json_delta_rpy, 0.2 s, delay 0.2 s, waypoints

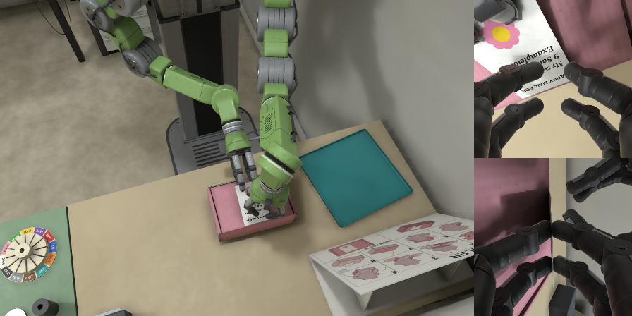R 529 -26 897, 93 -3 -36, 36 -1 93, 0, tips 18 -6 146, 18 5 145, -18 5 147, -18 -6 146. L 609 -7 903, 0 -6 -100, 48 88 -6, 16, tips 19 16 146, 18 -16 147, -18 -16 147, -18 16 147. Base. Camera 925 -188 1826, -46 15 -88, 30 95 1

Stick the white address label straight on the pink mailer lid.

{"right": {"position": {"x": -0.4, "y": -0.1, "z": 0.1}, "rotation": {"roll": 0.0, "pitch": 0.0, "yaw": 0.1}, "thumb": {"thumb_x": 0.0, "thumb_y": 7.5, "thumb_z": -3.7}, "index": {"index_x": 0.0, "index_y": -12.4, "index_z": -6.4}, "middle": {"middle_x": 0.0, "middle_y": -14.9, "middle_z": -7.0}, "ring": {"ring_x": 0.0, "ring_y": 15.3, "ring_z": -7.8}}, "left": {"position": {"x": -3.8, "y": -16.0, "z": -31.1}, "rotation": {"roll": 3.4, "pitch": -2.2, "yaw": -4.0}, "thumb": {"thumb_x": -0.1, "thumb_y": 0.3, "thumb_z": 0.1}, "index": {"index_x": 0.0, "index_y": 0.7, "index_z": 0.7}, "middle": {"middle_x": 0.0, "middle_y": -0.6, "middle_z": 0.9}, "ring": {"ring_x": 0.0, "ring_y": 0.6, "ring_z": 0.5}}, "base": {"forward": 0.7, "left": 0.8, "turn_left": 0.0}}
